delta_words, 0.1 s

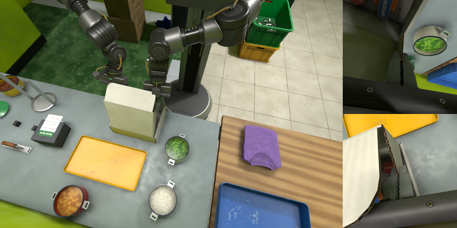R -244 647 407, -16 85 -50, -93 3 36, 2. L -51 647 361, -9 85 -52, 99 3 -11, 2. Base. Camera 850, 2 89 46, 100 -3 0

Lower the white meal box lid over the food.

R right 2 down 5 away 5 tipnear 3 cw 2 close 2 L right 2 down 6 away 4 tipnear 3 ccw 1 tipleft 1 close 2 B500500500
